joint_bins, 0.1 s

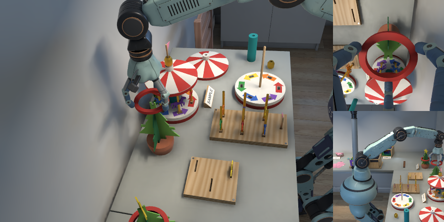R joints 3 48 50 1 76 47, 646 -33 231, -1 2 -100, 64 -77 -2, 98, tips 0 -59 147, 49 29 147, -48 28 147. Torso joints 282. Base. Camera 591 633 832, 2 -71 -71, -99 10 -12

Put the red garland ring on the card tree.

128 129 131 128 123 128 151 128 128 128 128 128 128 128 128 128 128 128 128 128
